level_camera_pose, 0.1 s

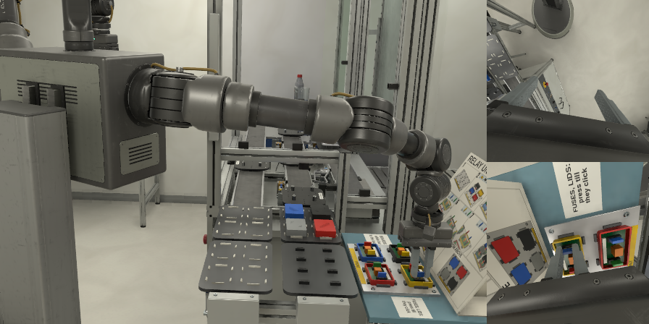R 431 562 1106, 0 100 0, -100 0 5, 18. L -433 161 1590, 0 100 0, -84 0 54, 110. Base. Camera 598, 1 26 97, 100 -2 0
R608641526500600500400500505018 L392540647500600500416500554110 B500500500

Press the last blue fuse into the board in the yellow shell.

R608643526500600500400500505000
